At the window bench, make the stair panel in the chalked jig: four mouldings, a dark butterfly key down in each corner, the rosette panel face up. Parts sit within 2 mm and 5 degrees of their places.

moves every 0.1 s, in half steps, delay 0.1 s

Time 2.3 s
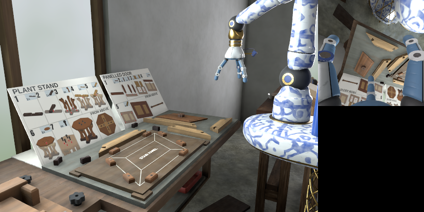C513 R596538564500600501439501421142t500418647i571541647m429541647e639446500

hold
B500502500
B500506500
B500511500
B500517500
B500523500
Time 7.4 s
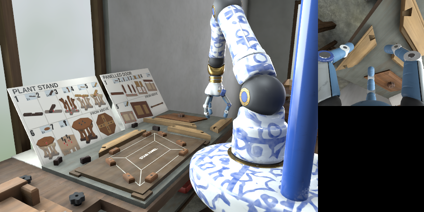C513 R572580543500600499409501542079t500449647i540523647m460523647e560473475

R524528539503524499500
R512512519503512499500
R503502506
hold
hold
hold
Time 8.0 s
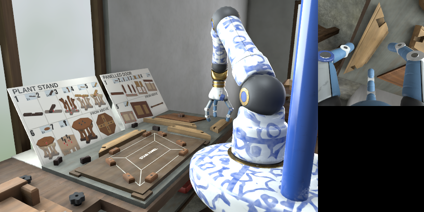C513 R575584548500600500415500553083t500450647i543525647m457525647e561478480

R501504498
R501510498500502500500
R503520499
R503526499
R501528498
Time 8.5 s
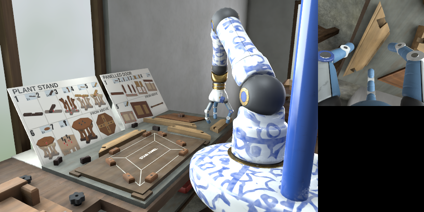C513 R576588548500600500415501553083t500450647i543525647m457525647e561480481

R501526498t500503500i498499500m502499500
R500520500t500505500i496498500m504498500
R500512500t500505500m504498500
R500504500503500499500t500505500i496498500m504498500
Rt500505500i496497500m504497500
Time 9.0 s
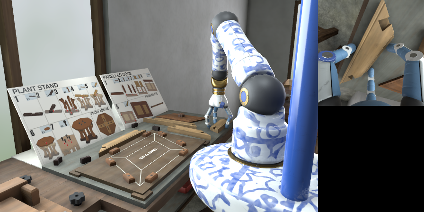C513 R576593548501600501415500553075t500456647i540523647m460523647e561482483

Rt500506500i496497500m504497500
Rt500506500i496497500m504497500
Rt500500499i496497500m500499500
Ri496497500m499500500
Ri496497500
Ri496497500
Rt500503500m504498500
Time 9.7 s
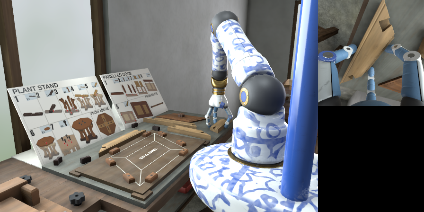C513 R576593548501600501415500553069t500457646i535521647m463522647e561482483

Rt500507499i493496498m509495498
Rt500511498i489493497m513492497
Rt500511498i489493497
Rt500514497i492491497m507492498
R500494500i495491498m504492499
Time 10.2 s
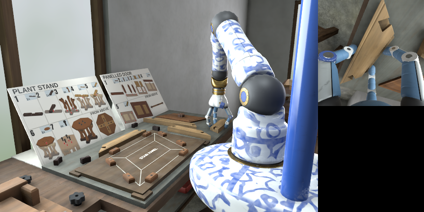C513 R576593548501600501415500553057t500458646i528519645m471520645e561482483

R500484500t500513498i497491499m503491499
R496464495500498500500i497490499
R488444489500494500500
R473432475500484500500i498490498m502491498
R456434461498476499500
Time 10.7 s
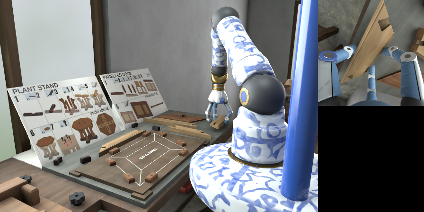C513 R574584546501600501414500550057t500458647i528518646m471519646e560475477

R437452445498468499500i498490498m501491498
R422472432497462501500
R413488422499460502500t500514497i499490498m500491499
R411496419500458500500
R407498417498456499500
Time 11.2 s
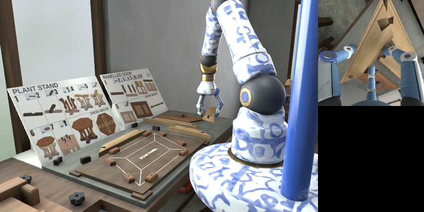C513 R554575529500600501402500519057t500457647i528518646m471518645e555462461

R408498419497458501500
R410500420497458501500
R410502420499458502500
R410506420500458500500
R412512421498458499500
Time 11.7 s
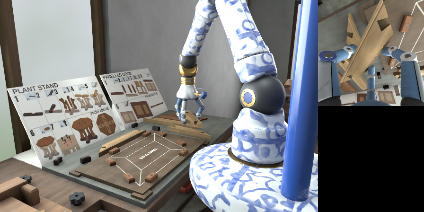C513 R529575507500600501402500479057t500457647i528517646m471518646e550457449

R417522427497460501500e467500481
R429530436499464502500
R446534450499472502500
R463530467499480502500
R481520485500490500500
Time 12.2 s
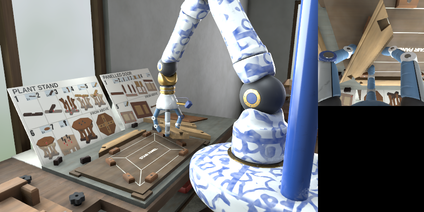C513 R510582490500600500414500449057t500457647i528517646m471518646e542458447

R492508493500496500500
hold
R502500501
hold
hold
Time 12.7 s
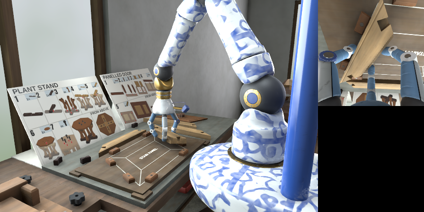C513 R508584489500600500416500446057t500457647i528517646m471518646e541459448

R500502500502500501500
R500506500
R500508500
R500508500501500498500
R501510498
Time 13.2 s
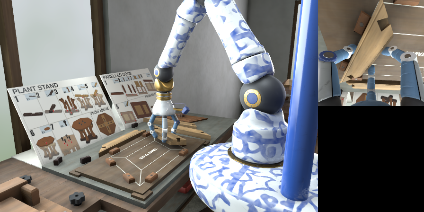C513 R508586489499600501416500446057t500457647i528517646m471518646e540460448

R500512500
R500512500
R500510500
R502508501
R502506501
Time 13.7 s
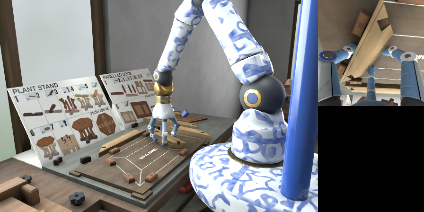C513 R508589489500600501416501446057t500457647i528517646m471518646e539461450

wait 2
Rt500511497i498495499m501496499
Rt500504500i500498500m500498500
Rt500499500i501500500m499500500
Rt500498500
Rt500498500i502500500m498500500
Rt500498500i503500500m497500500
Rt500495500i508503500m492503500
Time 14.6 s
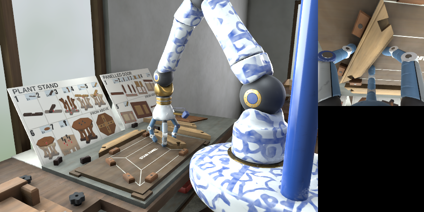C513 R508590489500600501416501446062t500454647i529519646m469520646e538461450

Ri513505501m488505501
Rt500498500i514505501m491504501
Rt500502500i512505501
Ri509503500m499500500
R500500500
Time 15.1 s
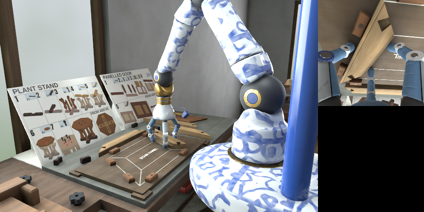C513 R508590489500600501416501446081t500452647i544525646m459524647e539461450

R500498500
Ri501501500
Ri496499501
Ri494498501
Ri495498500
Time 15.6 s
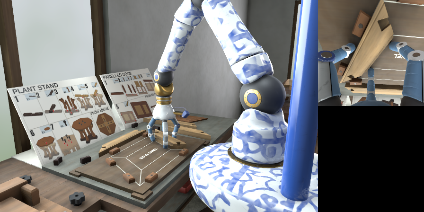C513 R508589489500600501416501446081t500453647i544525647m459524647e539461450

R500498500
R500494500
R500486500i499500500
R503468502500502500500
R507454508500504500500t500501500m501499500
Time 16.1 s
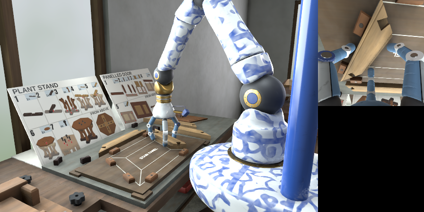C513 R509586489500600501416501446078t500453647i541524647m459524647e540459448

R518452522500512500500
R528460539500520500500
R544476560499530502500
R557490577500538500500
R567500587498542499500
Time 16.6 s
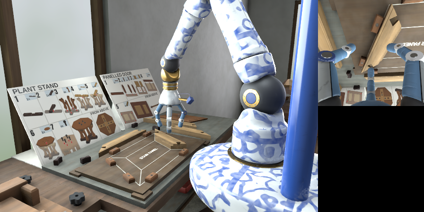C513 R518577502500600501406500467077t500453647i541524647m460523647e546458449

R570508591498544499500
R568516590500544500500
R560524583503542499500
R548526565503534499500
R536524546500524500500
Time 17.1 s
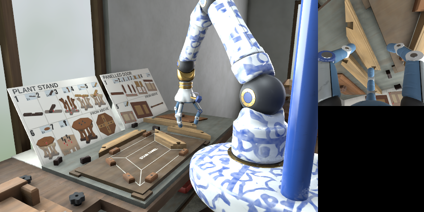C513 R535582524500600500400500505077t500453647i541524647m460523647e548466463

R521516528500514500500
R510508515503508499500
hold
hold
hold
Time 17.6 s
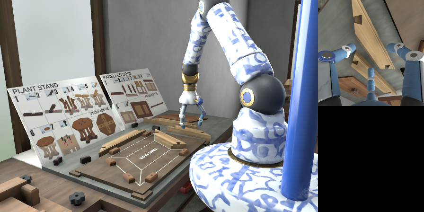C513 R539584528501600501401500512077t500453647i541524647m460523647e548468466

R500504500
R500510500
R500518500
R498524499
R498520499
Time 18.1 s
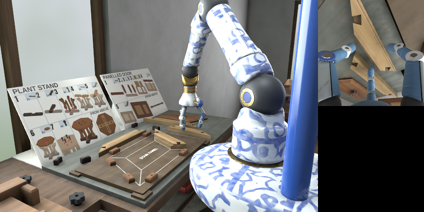C513 R538588528501600501401501512077t500453647i541524647m460523647e547470468

R501514498
R499510495
R495510493
R494510494
R498510496t500503500i498498500m503499500
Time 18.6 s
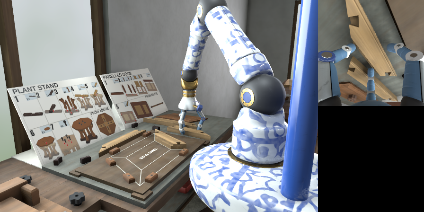C513 R538591527501600501401500512077t500453647i541524647m460523647e547471469

R499508497t500505500i496497500m505498500
R500504500t500505500
R500502500t500505500i496498500m504498500
Rt500506500i499500500m504498500
Rt500501500m505498500
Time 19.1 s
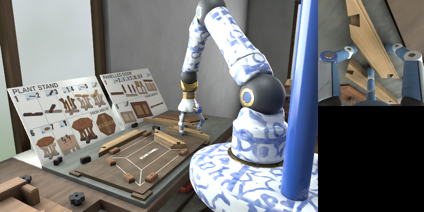C513 R538593527501600501401500512067t500460647i538522647m464520647e546471470

Rm505498500
Rm505498500
Ri499500500m505497500
Rt500502500m502499500
Rt500506499i494496499m506497498
Rt500510498i488493498m510495497
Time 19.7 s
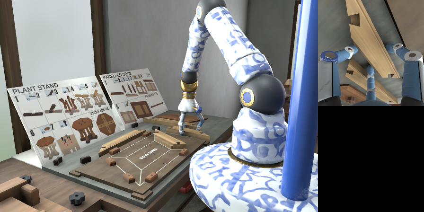C513 R538593527501600501401500512064t500460647i539522647m468517647e546471470

Rt500511497i485492497m513494496
hold
Rt500506498m509498497
Rm508500498
R500494500
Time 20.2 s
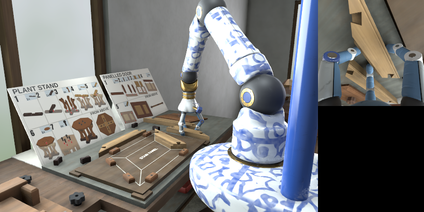C513 R538593527501600501401500512055t500467645i538522647m473511645e546471470

R498484499i486491497m508501498
R496464495
R493444489
R482434471498504499500
R469434450497506501500t500504499m508502498
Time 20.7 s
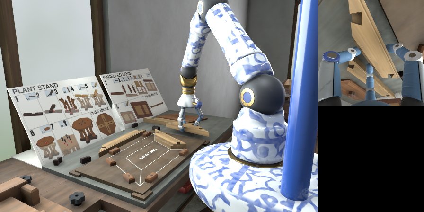C513 R536583525501600501401500513054t500467645i538522647m473512645e547465462

R453450429499508502500e490462434
R443470414500510500500
R435488405498512499500m509503498
R435498400498512499500
R433500399500512500500
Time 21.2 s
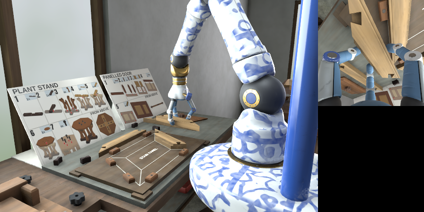C513 R522574503500600501402500522055t500467645i539522647m474512645e544456445

R433498399500512500500
R433498399497510501500i485492497m507498498
R433500399497510501500
R435500400497512501500
R432500401499512502500m508500498
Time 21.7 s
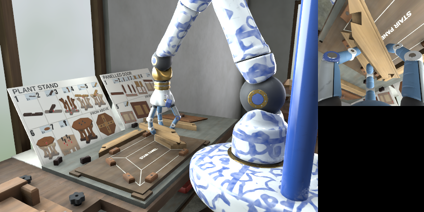C513 R503574476500600502405500532054t500467645i539522647m474511645e542453432

R432506401500512500500m508501498
R434514402500512500500
R439524409497510501500i486491497
R448530422497510501500m508502498
R462532441499508502500
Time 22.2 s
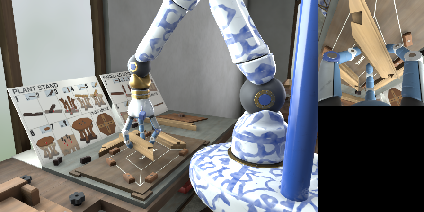C513 R485578450501600502409500542054t500467645i539522647m474511645e533456424

R475530460499506502500
R486520480
R492510493
R498502499
hold
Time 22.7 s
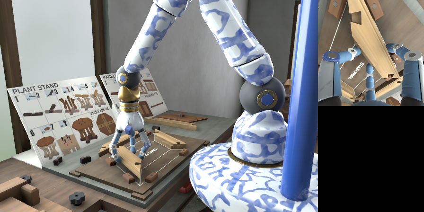C513 R480584443500600501411500545054t500467645i539521647m474511645e528458422

hold
hold
R499502502499498502500
R498506503496498502500
R498510503496498502500
R499510502m508503499
